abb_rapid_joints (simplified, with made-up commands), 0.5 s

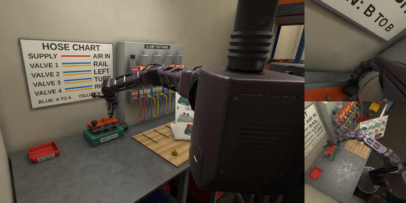R joints 92 68 -113 64 61 -68 94, 478 -585 124, 0 1 -100, 9 -100 -1, 37, tips 13 14 104, 20 64 105, 5 64 105, -8 34 52, -18 33 48. Torso joints 731. Base. Camera 203 325 497, 4 -95 -30, -100 -5 4
MoveAbsJ [91.8,67.7,-113.3,64.3,61.3,-68.4,93.6], v10, fine, tool0;
g_MoveTo 37.4;
Set_thumb [12.5,14.1,104.4];
Set_index [20.2,64.0,105.2];
Set_middle [5.2,64.3,105.2];
Set_ring [-8.0,33.8,52.2];
Set_little [-18.1,32.6,47.6];
Set_torso [731.0];
Set_base [0.0,0.0,0.0];

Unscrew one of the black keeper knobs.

MoveAbsJ [90.5,56.1,-117.3,46.4,71.8,-79.8,107.9], v150, fine, tool0;
g_MoveTo 38.0;
Set_thumb [12.6,14.5,104.4];
Set_index [20.3,63.8,105.1];
Set_middle [5.2,64.0,105.1];
Set_ring [-8.0,33.9,54.6];
Set_little [-17.7,32.4,49.8];
Set_torso [729.2];
Set_base [0.1,0.1,0.0];
